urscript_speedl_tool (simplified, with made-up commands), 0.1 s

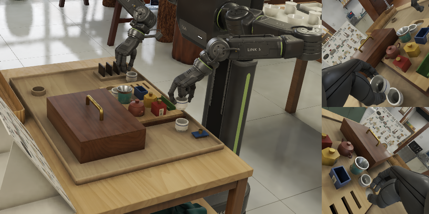R -65 706 1645, 0 100 -1, -64 -1 -77, 12, tips 13 28 104, 20 53 105, 5 53 105, -9 34 55, -18 33 50. L 128 693 1404, 1 100 0, 96 -1 29, 37, tips 12 -15 104, 20 -65 105, 5 -64 105, -8 -34 49, -18 -34 44. Base. Camera 1614, 4 46 89, 100 -9 0

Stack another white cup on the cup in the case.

right: speedl(in_tool([-0.218, -0.024, 0.008, 0.02, -0.02, 0.46]), a=5)
right: rq_move(204)
right: set_thumb([0.000, 0.000, 0.000])
right: set_index([-0.002, 0.003, -0.010])
right: set_middle([0.000, 0.000, 0.000])
right: set_ring([0.000, 0.000, 0.000])
right: set_little([0.000, 0.000, 0.000])
left: speedl(in_tool([0.171, -0.119, 0.003, -0.01, 0.01, 0.08]), a=5)
left: rq_move(187)
left: set_thumb([0.000, 0.000, 0.000])
left: set_index([0.000, 0.000, 0.000])
left: set_middle([0.000, 0.000, 0.000])
left: set_ring([0.000, 0.000, 0.000])
left: set_little([0.000, 0.000, 0.000])
set_base([0.000, 0.000, 0.00])
